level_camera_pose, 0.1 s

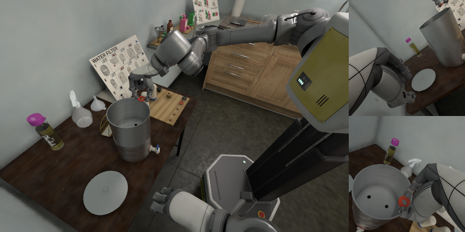R -91 412 468, -1 100 -10, -96 2 27, 13, tips 15 30 134, 16 70 135, 7 48 68, -11 46 60. L 29 488 115, -34 93 16, 84 38 -40, 28, tips 15 -28 134, 25 -73 135, 7 -73 135, -11 -73 131. Base. Camera 710, 6 73 68, 100 -9 0
R477603367499600490404502527013t500500500i500500500m500500500r500500500 L507622279466593516584538460028t500500500i500500500m500500500r500500500 B500500500

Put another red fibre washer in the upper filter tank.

R468603355499599490403501526000t500509498i501491498r500499501 L507622279466593516584538460029t500501500
